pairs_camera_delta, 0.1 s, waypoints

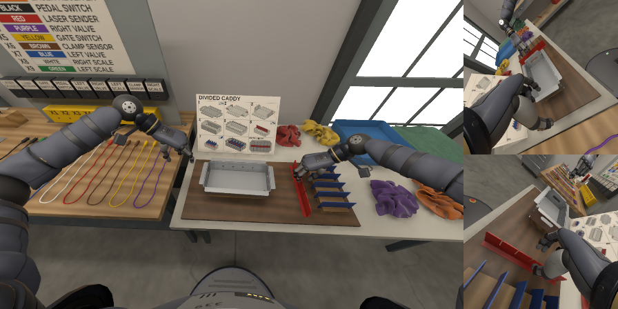R 303 100 643, -8 68 73, -100 -8 -3, 35, tips 15 23 124, 24 72 126, 7 73 125, -10 40 66, -21 39 60. L -187 19 562, 0 68 74, -100 -5 5, 47, tips 15 -4 124, 15 -89 125, 7 -44 75, -10 -40 66, -21 -39 60. Base. Camera 1393, 0 -68 -74

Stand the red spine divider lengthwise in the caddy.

R: position x=+0 y=+4 z=+6 rotation rx=+0.1 ry=+0.3 rz=-0.1 grip=-11 thumb thumb_x=+0 thumb_y=+6 thumb_z=+0 index index_x=+0 index_y=-7 index_z=+0 middle middle_x=+0 middle_y=-8 middle_z=+0 ring ring_x=+0 ring_y=+0 ring_z=+0 little little_x=+0 little_y=+0 little_z=+0 | L: position x=-1 y=+0 z=+0 rotation rx=-0.1 ry=-0.4 rz=-0.6 grip=+1 thumb thumb_x=+0 thumb_y=+0 thumb_z=+0 index index_x=+0 index_y=+0 index_z=+0 middle middle_x=+0 middle_y=+0 middle_z=+0 ring ring_x=+0 ring_y=+0 ring_z=+0 little little_x=+0 little_y=+0 little_z=-1 | base forward=+0 left=+0 turn_left=+0.0
